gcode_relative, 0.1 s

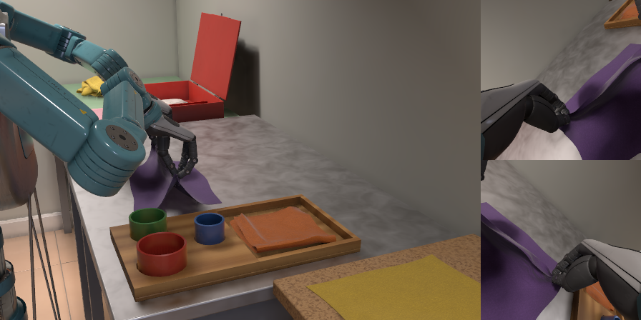R 438 -100 77, 1 0 -100, 100 -6 1, 0, tips 15 40 123, 21 51 125, 4 50 124. L 452 134 77, 0 0 -100, -100 6 0, 0, tips 15 -40 124, 21 -52 125, 5 -49 124. Base. Camera 152 -1176 498, 35 87 -34, 93 -37 0

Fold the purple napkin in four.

T1 M100 (index) -0.1 -1.1 0.0
T1 M100 (middle) -0.1 -1.2 -0.7
